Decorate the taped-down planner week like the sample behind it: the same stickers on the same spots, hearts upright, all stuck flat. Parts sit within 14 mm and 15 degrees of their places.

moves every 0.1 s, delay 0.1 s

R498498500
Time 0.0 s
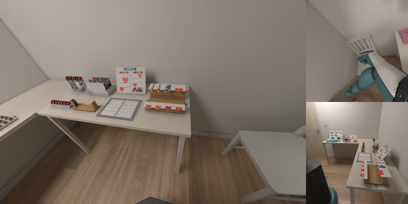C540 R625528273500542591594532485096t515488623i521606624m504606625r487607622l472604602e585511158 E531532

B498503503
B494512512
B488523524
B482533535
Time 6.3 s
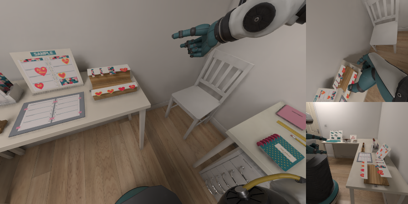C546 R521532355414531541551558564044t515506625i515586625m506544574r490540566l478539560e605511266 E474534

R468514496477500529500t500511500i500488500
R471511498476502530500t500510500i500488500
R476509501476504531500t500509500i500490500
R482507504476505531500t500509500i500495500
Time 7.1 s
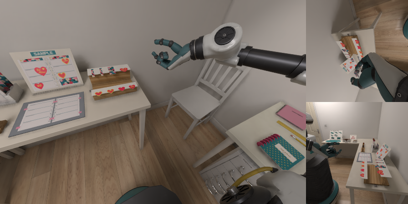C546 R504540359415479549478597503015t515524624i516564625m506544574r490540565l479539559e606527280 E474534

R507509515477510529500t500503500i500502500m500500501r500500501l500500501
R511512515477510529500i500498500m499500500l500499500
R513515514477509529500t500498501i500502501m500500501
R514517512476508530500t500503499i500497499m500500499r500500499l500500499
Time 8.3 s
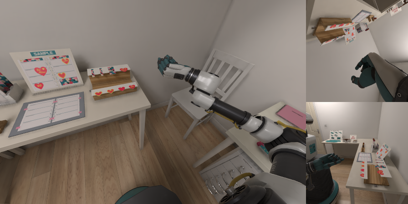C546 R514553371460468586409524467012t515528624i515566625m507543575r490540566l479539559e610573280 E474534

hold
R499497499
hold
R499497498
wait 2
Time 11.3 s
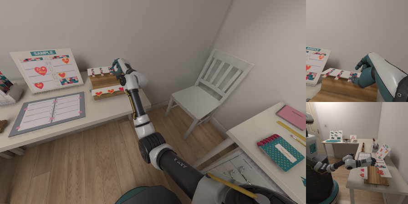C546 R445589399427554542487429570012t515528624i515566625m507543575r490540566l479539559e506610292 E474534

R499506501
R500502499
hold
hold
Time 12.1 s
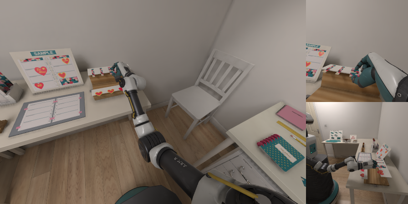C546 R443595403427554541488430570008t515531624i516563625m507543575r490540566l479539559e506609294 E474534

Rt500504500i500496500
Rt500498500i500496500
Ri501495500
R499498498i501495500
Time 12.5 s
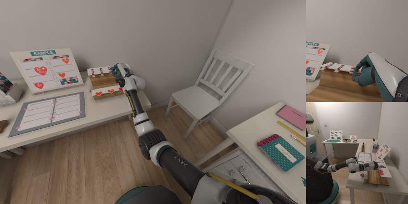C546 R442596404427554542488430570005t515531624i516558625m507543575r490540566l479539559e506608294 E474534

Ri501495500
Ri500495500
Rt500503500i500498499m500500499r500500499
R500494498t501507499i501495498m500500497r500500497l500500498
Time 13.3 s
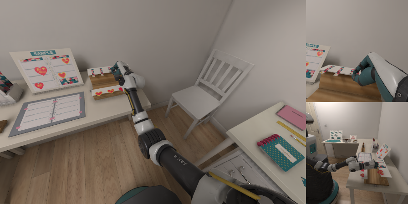C546 R442592404427554542488430570000t515534625i518547624m506543574r490540566l479539559e505607295 E474534

R499463499m500500497r500500497l501500498
R499458499t500507498i500498499r500500497l501500497
R499461499t501507498m500500497r500500497
R500474499m500500497l500501498
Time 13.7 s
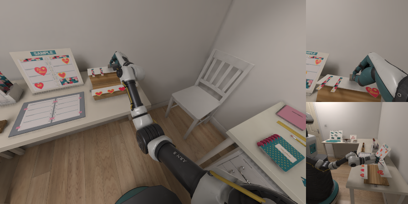C546 R442576405427554542488430570000t514533624i518544623m506544571r490540563l479539556e503601299 E474534

Rm500500497r500501498
Rt503505499i500499500l500501499
Ri500500501
B500501501
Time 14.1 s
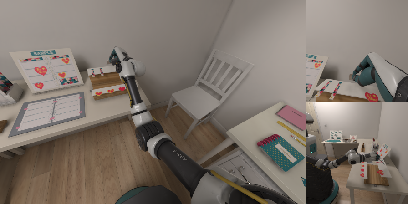C546 R442574405427554542488430570000t514534624i518545624m506544568r490541561l479540555e503600299 E474534

B499507507
R499498498 B497518518
B494531531
B492543543
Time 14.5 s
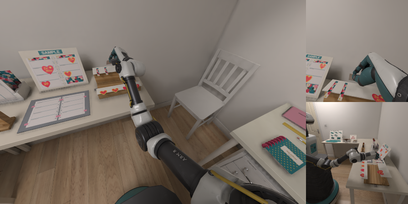C546 R441574404427554541488430570000t514534624i518545624m506544568r490541561l479540555e503600299 E474534

B490551552
R498497497500501500500 B488556557
R503498499 B487559561
B487558560
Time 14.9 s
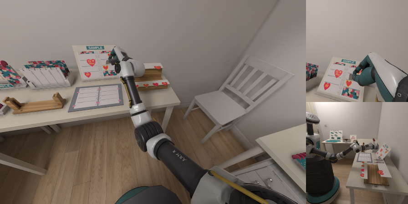C546 R442574404427554542488430570000t514534624i518545624m506544568r490541561l479540555e502600298 E474534

B489553555
B490548550
R501499500 B492538540
B495528529
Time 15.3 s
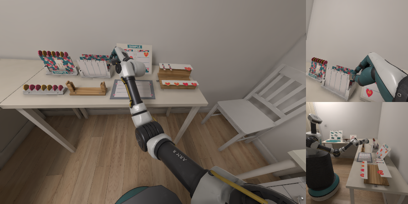C546 R443574405427555542488430570000t514534624i518545624m506544568r490541561l479540555e504600299 E474534

B498515515
hold
hold
hold
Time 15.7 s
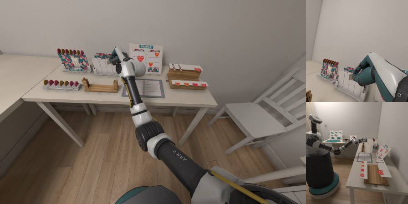C546 R443574405427554542488430570000t514534624i518545624m506544568r490541561l479540555e503600299 E474534

hold
hold
hold
hold
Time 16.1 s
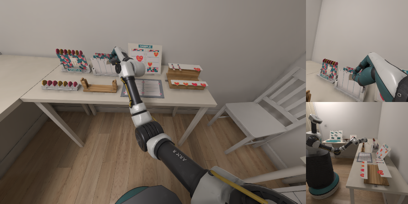C546 R442574404427554542488430570000t514534624i518545624m506544568r490541561l479540555e502600299 E474534

hold
R507491497496502498500
R515486495491504496500
R521486494487507495500
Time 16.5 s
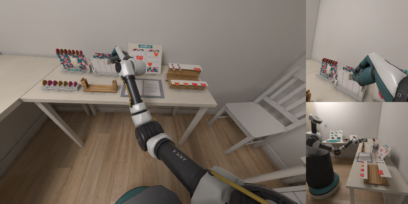C546 R445572404430559540488435575000t514534624i518545624m506544568r490541561l479540555e502599300 E474534

R523494494485509495500
R524497494485510495500
R524499494486511495500
R523499494487512495500
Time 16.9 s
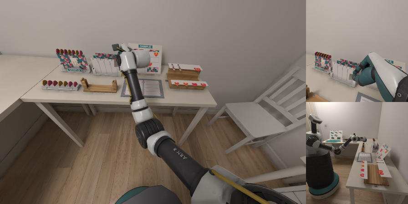C546 R456571402440571536497453588000t514534624i518545624m506544568r490541561l479540555e502597301 E474534

R522500493487513496500
R522500493489514496500t503506498i500498499
R522501494489515496500m500500499r500501499l500500499
R521502494490515497500
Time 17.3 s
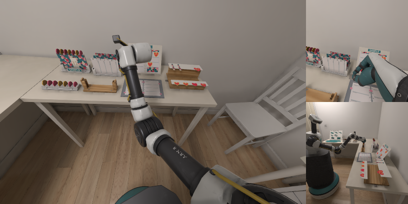C546 R466573399451580534513469594000t515534624i518545623m506544568r490541561l479541555e501595302 E474534

R521502494491516497500t503507498m500501499r500501498
R521503494491516497500t503506499
R520503494492517498500
R520503494493517498500t503507499
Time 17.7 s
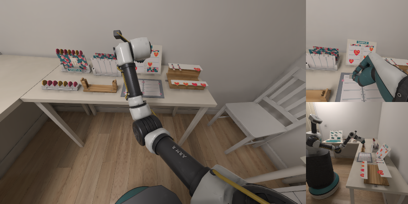C546 R476575397461586533535481592000t515533624i518544623m506544567r490542559l478540554e499593302 E474534

R519502494494517498500t503506498
R519502494495518498500t502505499i500500501r500500501
R519503494496518498500
R519504494497518498500t502505499i500499500m500499501
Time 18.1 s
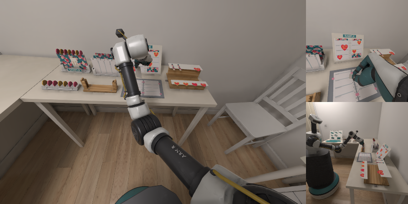C546 R485577395472589535558486580000t515534624i518546624m506544567r490542560l478540554e498592302 E474534

R519504494498518498500r500499501l500500501
R519504494499518498500
R519504494499519498500
R518504494500519498500
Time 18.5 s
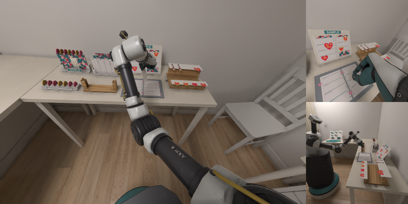C546 R494579393484591539577487562000t515535624i517547624m506543568r490541561l478540555e498593301 E474534

R518504494501519497500
R517505494502518497500
R517505494502518498500
R517505494503518498500
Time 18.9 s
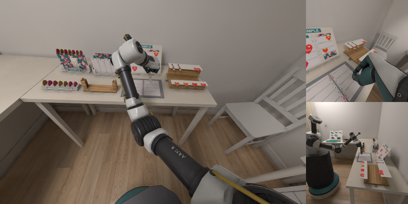C546 R502582391499590543591483538000t515535624i517547624m506543568r490541561l478540555e499594301 E474534

R517505494504518498500
R517506494505518497500
R517507495505517497500
R516508495505517497500
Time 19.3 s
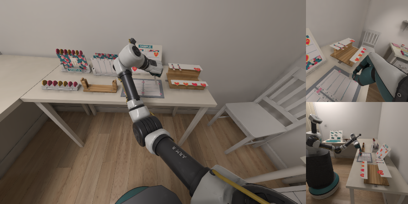C546 R510585389514587548597477512000t515535624i517547624m506543568r490541561l478540555e501595302 E474534

R516510494506517496500
R515514495507516496500
R513518496506513497500
R507521497503508498500
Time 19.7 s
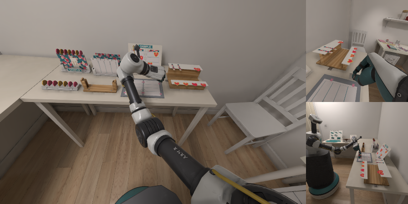C546 R517592388530581550595473487000t515535624i517547624m506543568r490541561l478540555e503598301 E474534

R499522497501503500500
R490520498500500503500
R483516498500500506500
R481515498500500508500
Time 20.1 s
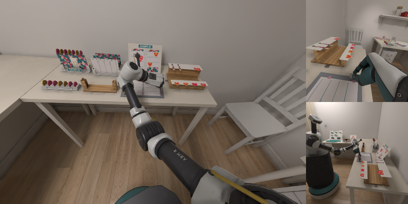C546 R514601387528582550596476485000t515535624i517547624m506543568r490541561l478540555e502600299 E474534

R482516498500500509500
R484517498499499509500
R487517498499499509500
R491516498500500509500
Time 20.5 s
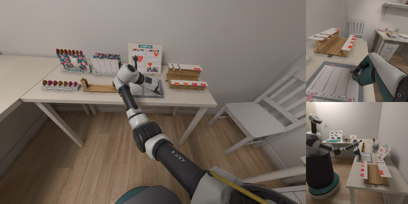C546 R507609387517585549598489485000t515535624i517547624m506543568r490541561l478540555e500600298 E474534

R493514498500500508500
R495511498500500506500
R497508499500500505500
R499504499
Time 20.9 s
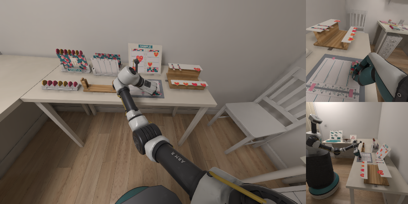C546 R504614387509586550599499485000t516535624i517547624m506543568r490541561l478540555e500601297 E474534

hold
hold
hold
R501501499499495498500t500502499i500498499
R501502499499490496500t500501500i500501500
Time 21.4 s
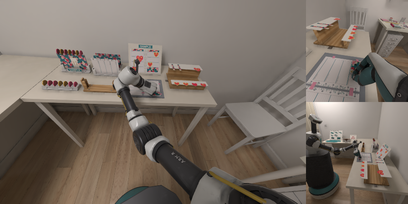C546 R504615387508586550599499486000t516534624i517547624m506543568r490541561l478540555e501602296 E474534

R501502500500487495500t500498500i500503500
R500502500500488496500t500496500i499505500
R499503500500492502500t499489500i498516501m500500502r500500501l500500501
R498504499499497508500t498488500i498517501m500500504r500500502l500500502
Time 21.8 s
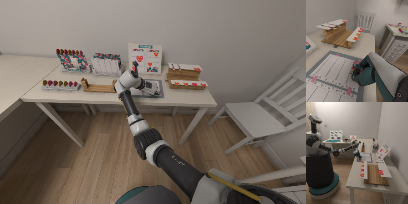C546 R504616388504586550600495501000t517532624i517549624m506543568r490541561l478540555e502606294 E474534

R498503499500500510500t498489500m500500502r500499503
R498502498500500509500i499506501m500500502r500499503l500500502
R498501497500500507500i499503501m500500502
R498501498500500505500t499502500m500500503r500500502l501499503
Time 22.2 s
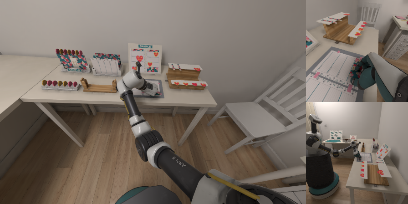C546 R503618387491586550600509504018t515521624i515565625m506543571r490540564l478540557e503608293 E474534

R498500499500500503500t500508500i500499500m500500501r499500500l501499501
R499500499i500498499m500500499l501499499
Rm500500498r500501498l500500498
Rt500501500i500501500m500500502r500500501l500500501
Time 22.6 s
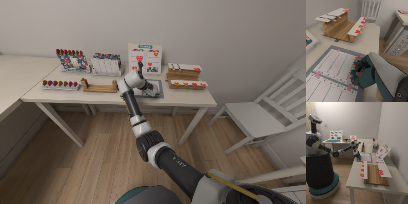C546 R502618388488586550599512504013t515527624i515565625m507543572r490540564l479539558e504608293 E474534

Rt500493500i500509501r500500502
Rt500482500i500523500
R499498499i499527500
R498499499i499525499
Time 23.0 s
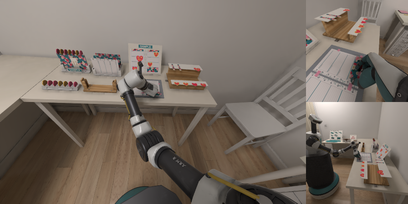C546 R502618388487586550599512504029t515516625i516576625m507543575r490540566l479539559e504608293 E474534

R496500499i499517498
R493501501
R490500503i499505499
R484500504i499500500
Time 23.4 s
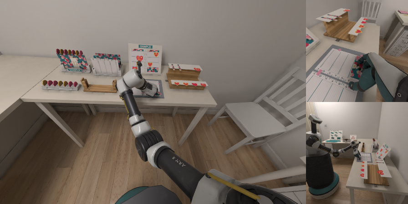C546 R500618388488586550599512503045t515509624i515596624m507543575r490540566l479539559e502607294 E474534

R477500503i499495501
R474500501i499491502
R475500497i499489502
R485500489i500488501
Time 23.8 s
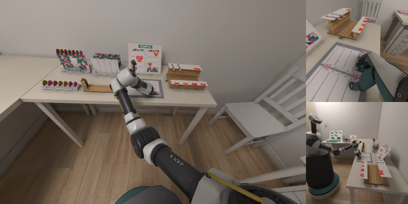C546 R491618389488586550599512503045t515509624i515594624m507543575r490540566l479539559e497602294 E474534

R496501483i500489501
R511501487i499492500
R522500494i499495500
R530500499
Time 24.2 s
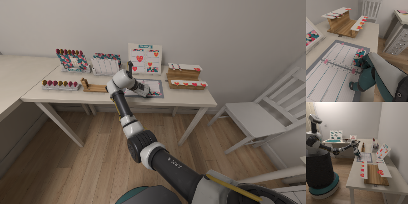C546 R492618385488586550599512504037t515509624i516580625m507543575r490540566l479539559e498606291 E474534

R532500500i499503501
R531500500i499505501
R528500502i499507500
R518500509i499508500
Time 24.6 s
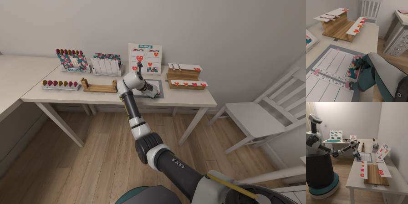C546 R504618385487586550599512504036t515509624i515578626m507543575r490540566l479539559e506611292 E474534

R505500515i499510500
R489500512i499509500
R479500504i499506500
R482495499i500502500
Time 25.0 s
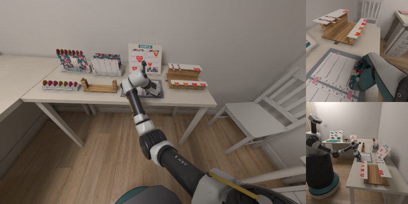C546 R506618390488586550599512503041t515509624i514587625m507543575r490540566l479539559e506608295 E474534

R492488498i500498500
R499477499i500496500
R500471499i501496500
R500479499
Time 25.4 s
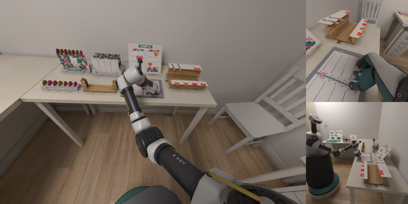C546 R501612390488586550599512504041t515509624i514587625m507543575r490540566l479539559e502603297 E474534

hold
R500498499i500499500
hold
R500496499500499499500t500505500i500494500
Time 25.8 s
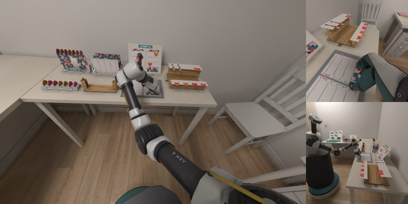C546 R502608390488586550599512504040t515509624i515585625m507543575r490540566l479539559e502602297 E474534

R502488500501495497500t500512500i500488500
R505479503501490495500i500488500
R507477505502486493500t500510500i500488500
R508480506502484491500t500508500i500495500
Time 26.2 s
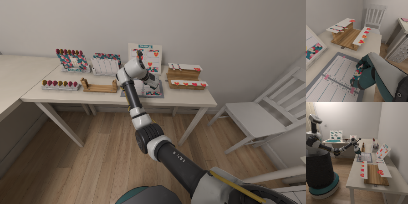C546 R503602391487586549598506517021t515521624i515571625m507543575r490540566l479539559e503602298 E474534

R509484506502484490500t500502500i500496500
R508484506502484489500t500503500i500498500
R508486506503485488500i500496499m500500499
R508486506503486487500t501507498i501492498m500500497r500500498l500500498
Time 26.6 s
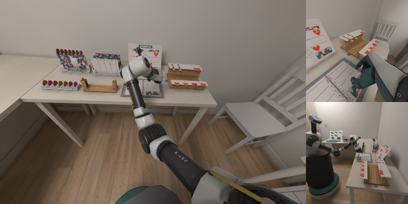C546 R507596394489587549591489539015t515525624i515567625m507543574r490540566l479539559e506604298 E474534

R508487505503486487500t500502500i500498500m499500500r501500500l501500500
R507486505503486487500t500504499i500496499m500500499r500500499l501500499
R507488505503487486500t499498501i499504501m500500502r500500501l500500501
R507488506503487485500
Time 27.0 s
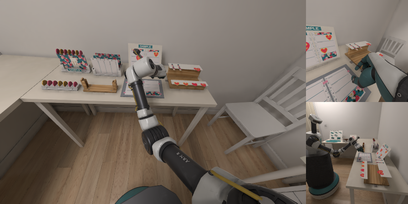C546 R511591397496586550577470556009t515529624i516563624m506543573r490540565l479539559e510607298 E474534

R506489505503488485500
R506488505504489485500t500499500
R507489505504489484500
R507489505504490484500
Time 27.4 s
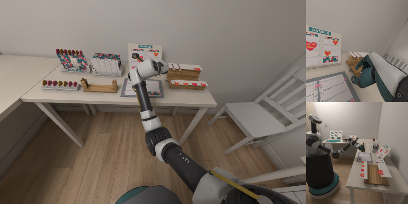C546 R514587400507584554558452566013t515527624i515567625m506543575r490540566l478539559e513609298 E474534

R506490505504490484500
R506490504504491484500
R506490504504492483500
R506490504504493484500
